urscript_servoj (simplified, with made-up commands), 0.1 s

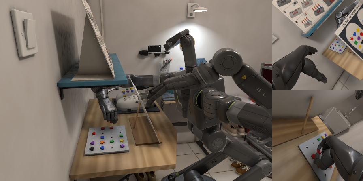R joints 100 29 -79 83 120 -77 -61, 512 -32 46, -2 7 -100, -39 92 7, 2, tips 17 35 106, 18 59 107, 7 44 68, -10 41 61, -21 40 55. L joints 96 104 -34 120 122 -76 -2, 354 363 278, 24 -14 -96, -83 48 -28, 96, tips 15 12 123, 21 -106 124, 4 -106 125, -13 -107 122, -28 -104 102. Torso joints 132. Base. Camera 569 913 514, -19 -94 -29, -98 20 -1
right: servoj([1.7374, 0.5092, -1.3843, 1.4555, 2.1004, -1.3359, -1.0732])
right: rq_move(251)
right: set_thumb([0.017, 0.035, 0.106])
right: set_index([0.018, 0.059, 0.107])
right: set_middle([0.007, 0.044, 0.068])
right: set_ring([-0.010, 0.041, 0.061])
right: set_little([-0.021, 0.040, 0.055])
left: servoj([1.6803, 1.8119, -0.5981, 2.0921, 2.1317, -1.3225, -0.0279])
left: rq_move(0)
left: set_thumb([0.015, 0.012, 0.123])
left: set_index([0.021, -0.106, 0.124])
left: set_middle([0.004, -0.106, 0.125])
left: set_ring([-0.013, -0.107, 0.122])
left: set_little([-0.028, -0.104, 0.102])
set_torso([0.132])
set_base([0.000, 0.000, 0.0000])

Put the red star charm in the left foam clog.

right: servoj([1.7344, 0.6793, -1.3829, 1.5966, 2.1164, -1.2343, -0.9654])
right: rq_move(253)
right: set_thumb([0.017, 0.036, 0.105])
right: set_index([0.018, 0.058, 0.106])
right: set_middle([0.007, 0.044, 0.069])
right: set_ring([-0.010, 0.040, 0.061])
left: servoj([1.6812, 1.8113, -0.5954, 2.0893, 2.1327, -1.3257, -0.0288])
set_base([0.000, 0.000, 0.0002])
